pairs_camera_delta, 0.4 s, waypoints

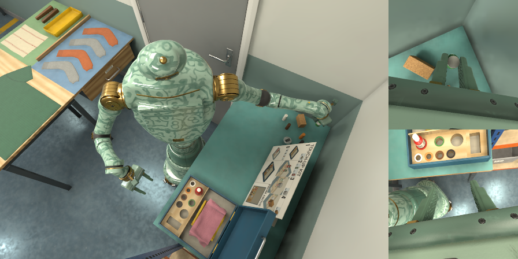R -234 278 1071, 53 56 64, -43 82 -37, 60. L 735 -55 1249, 51 22 83, 34 83 -44, 20. Base. Camera 1288, -6 -44 -90

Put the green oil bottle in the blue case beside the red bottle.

R: position x=+0 y=+0 z=+0 | L: position x=-154 y=+51 z=-11 rotation rx=+1.1 ry=+4.9 rz=+11.2 grip=-3 | base forward=+0 left=+0 turn_left=+0.0
